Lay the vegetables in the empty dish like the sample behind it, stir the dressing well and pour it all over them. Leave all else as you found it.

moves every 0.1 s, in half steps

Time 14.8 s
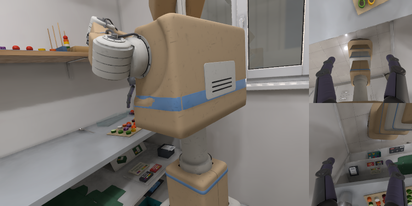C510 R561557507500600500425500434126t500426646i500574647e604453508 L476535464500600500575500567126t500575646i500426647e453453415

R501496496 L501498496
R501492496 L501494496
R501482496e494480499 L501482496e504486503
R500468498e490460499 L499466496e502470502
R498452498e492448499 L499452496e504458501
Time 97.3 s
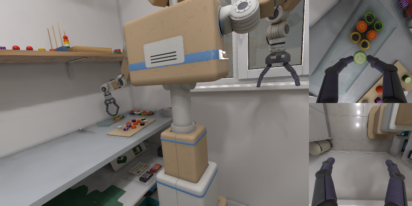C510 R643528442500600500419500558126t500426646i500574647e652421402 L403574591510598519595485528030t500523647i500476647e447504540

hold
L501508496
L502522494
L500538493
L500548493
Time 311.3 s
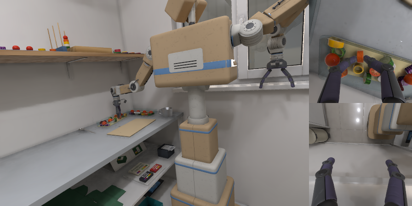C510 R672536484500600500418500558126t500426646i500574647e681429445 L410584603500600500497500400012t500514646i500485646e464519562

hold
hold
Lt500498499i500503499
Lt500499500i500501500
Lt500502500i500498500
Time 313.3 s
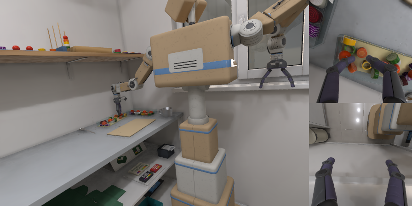C510 R672536484500600500418500558126t500426646i500574647e681429445 L411578611500600500497500400026t500522646i500479647e462515566

L501468498
L501470496
L499474497
hold
L501492498
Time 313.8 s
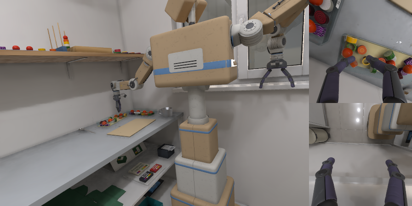C510 R672536484500600500418500558126t500426646i500574647e681429445 L411572611500600500496500400026t500522646i500479647e462515567

hold
hold
hold
L494498501500492510500t500499500i500501500
L489500509501482520500
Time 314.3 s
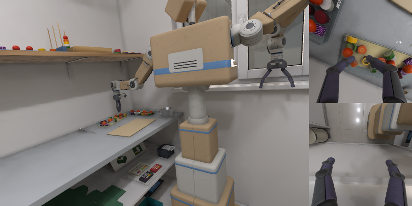C510 R672536484500600500418500558126t500426646i500574647e681429445 L410572611498600500498500400026t500522646i500479647e463516566

L481502516502468536500
L477502523506460548500
L476504525508458555500
L475504526513458555500
L479504520514466544500
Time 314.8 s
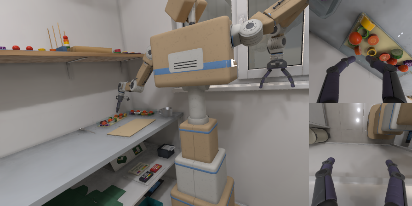C510 R672536484500600500418500558126t500426646i500574647e681429445 L403574617459591497530511405024t500521646i500480647e464520561

L485502511511478530500
L492498504506490516500
L496496502
hold
hold
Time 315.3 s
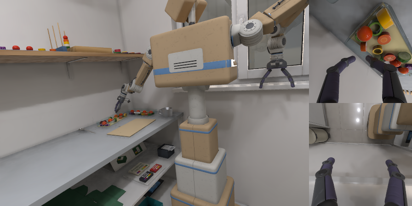C510 R672536484500600500418500558126t500426646i500574647e681429445 L401574619446584497537520409024t500521646i500480647e463519561

hold
L499510497500496500500
L498522499500494500500
L498532499500494500500
L499536497
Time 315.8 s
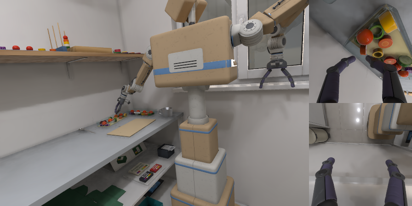C510 R672536484500600500418500558126t500426646i500574647e681429445 L401579620446584495540520411024t500521646i500480647e464518564

L499532497
L499524497
L499514497
hold
Li500498501
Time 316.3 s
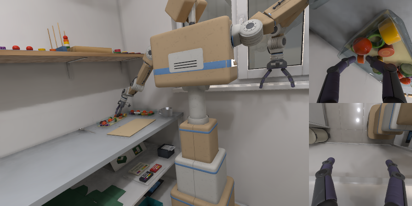C510 R672536484500600500418500558126t500426646i500574647e681429445 L401584619446584495540520411023t500521646i500481646e465518566

Li500498501
Li500498500
Li500498500
Lt500496500i500503500
Lt500495500i500505500
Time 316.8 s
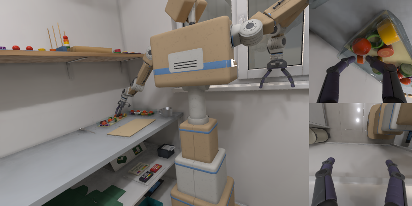C510 R672536484500600500418500558126t500426646i500574647e681429445 L401585619446584495540520411023t500520646i500480647e465518566

Lt500495500
Lt500495500i500505500
Lt500495500i500505500
Lt500497499i500504499
L501496498502498501500t500497498i500506497
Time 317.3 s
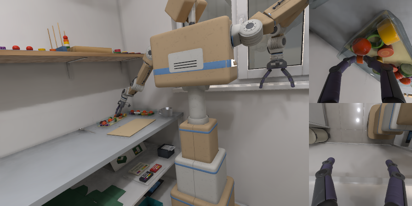C510 R672536484500600500418500558126t500426646i500574647e681429445 L401585619446584495540520411013t500515647i500484648e465518566

L501494498504496498500t500494498i500509497
L501488496507494493500
L501486491514488487500i500507498
L504488488520482482500
L505492486522478479500
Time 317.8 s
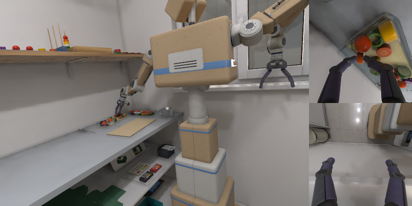C510 R672536484500600500418500558126t500426646i500574647e681429445 L401583619454589498549524417012t500514647i500485647e466519564

L504494488523478477500
L505496489522478479500
L505494486522478479500
L505494486522480479500
L505496486524478480500
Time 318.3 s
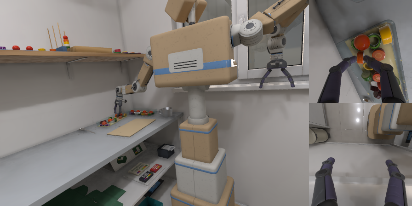C510 R672536484500600500418500558126t500426646i500574647e681429445 L403583616472595510569528434012t500514647i500485647e468521564

L504496488524478480500
L505496486522478479500
L505494489522480479500
L506496487523478477500
L505496486523478477500
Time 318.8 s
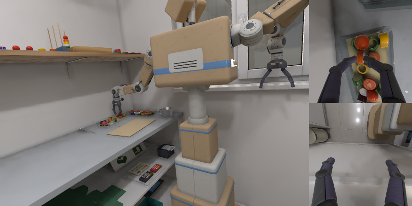C510 R672536484500600500418500558126t500426646i500574647e681429445 L404582614487596526586524455012t500514647i500485647e471522566

L504498488522480479500
L502500490516484484500
L503504492511488488500
L502504494506494495500
hold
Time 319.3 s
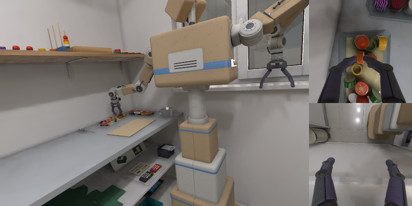C510 R672536484500600500418500558126t500426646i500574647e681429445 L405583612495592538593518469012t500514647i500485647e471521568

hold
L501500498500500500500
hold
hold
Lt500497499i500505499
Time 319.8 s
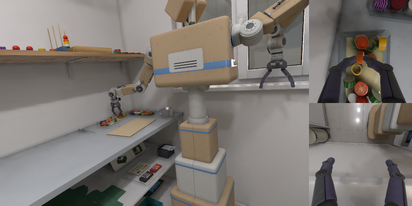C510 R672536484500600500418500558126t500426646i500574647e681429445 L405583612495592538594518469012t500514647i500485647e471521568

L498496499t500499500i500501500
L494496501t500502500i500498500
L487494505t500504500i500497500
L483490507t500508499i500493499
L481488506i500495499
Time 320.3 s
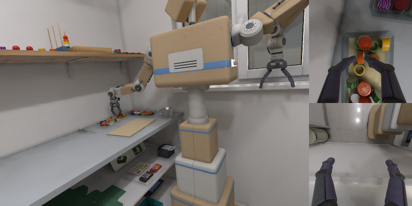C510 R672536484500600500418500558126t500426646i500574647e681429445 L403582614495592538593518469021t500518647i500481647e469519568

L479486505i500497499
L479486505t500501500
L484480506
L491474503t500499500i500501500
L496470499
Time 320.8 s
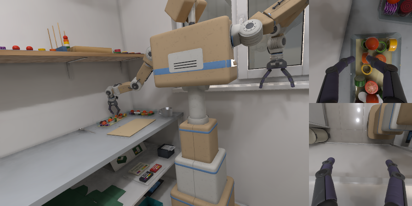C510 R672536484500600500418500558126t500426646i500574647e681429445 L399579615495592538593518469027t500522646i500478646e464515569

L499468497
L499468497
L501470498
L501480498
L499490497
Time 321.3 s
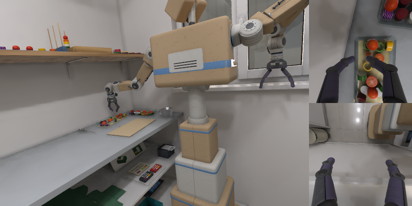C510 R672536484500600500418500558126t500426646i500574647e681429445 L398572616495592538593518469026t500522646i500479646e465515569

hold
hold
hold
L509508494498498496500t500498499i500503499
L517520490495498494500t500496499i500505499
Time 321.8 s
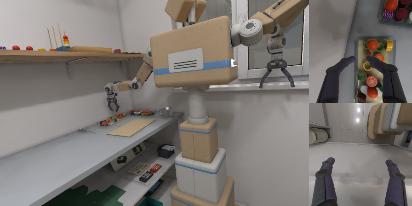C510 R672536484500600500418500558126t500426646i500574647e681429445 L399573615496593537594517470025t500521646i500480646e464515569

L521534488492496494500t500498500i500502500
L518540488493496495500t500497499i500504499
L511538491t500501501i500498501
L503528495
L499516497t500502501
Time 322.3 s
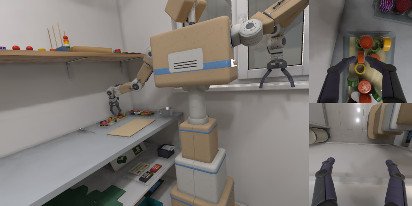C510 R672536484500600500418500558126t500426646i500574647e681429445 L402582613498594533595512471021t500519646i500482646e465516568

L499504497
hold
hold
hold
Lt500495500i500505500
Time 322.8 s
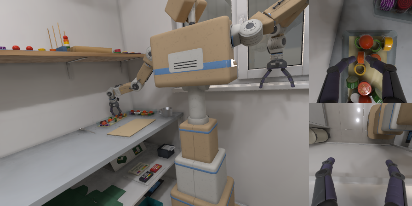C510 R672536484500600500418500558126t500426646i500574647e681429445 L402583613498594533595512471022t500520646i500481647e465516568

hold
Lt500495500i500505500
Lt500495500i500505500
Lt500498499i500503499
Lt500496498i500506497
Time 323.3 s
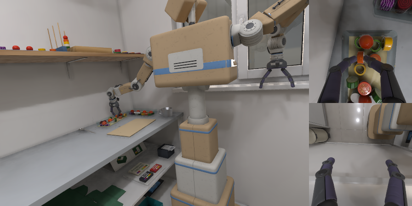C510 R672536484500600500418500558126t500426646i500574647e681429445 L402583613498594533595512471013t500515647i500485647e465516568

L502496497
L508492496500504500500t500495499i500507498
L512492494500506500500
L513496492500506500500t500495498
L510500492500506500500
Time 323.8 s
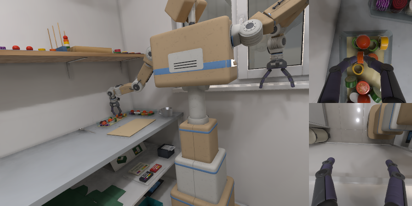C510 R672536484500600500418500558126t500426646i500574647e681429445 L404583613499594533594512468012t500514646i500486647e467518568

L506500495
hold
hold
hold
Lt500497499i500504499
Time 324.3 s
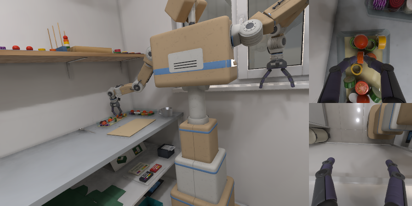C510 R672536484500600500418500558126t500426646i500574647e681429445 L405583612500594533593512466012t500514646i500486647e467518568

L501496498t500499500i500501500
Lt500502500i500498500
Lt500504500i500496500
Lt500507500i500494500
Li500495500
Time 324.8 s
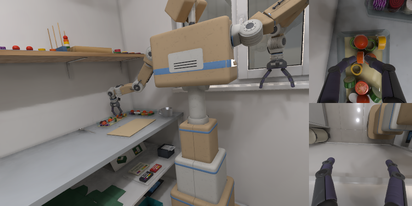C510 R672536484500600500418500558126t500426646i500574647e681429445 L405583612500594533593512466020t500518646i500482647e467518568

hold
Lt500503500
L498496499
L493494500
L486492503
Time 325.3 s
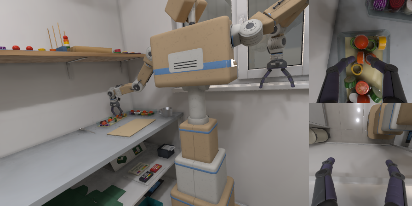C510 R672536484500600500418500558126t500426646i500574647e681429445 L405583613500594533593512466028t500523646i500479647e467518568

L485490504502500504500t500499500
L483486503504500508500
L486488503503500509500
L486488503503500509500t500499500
L485490504503500509500
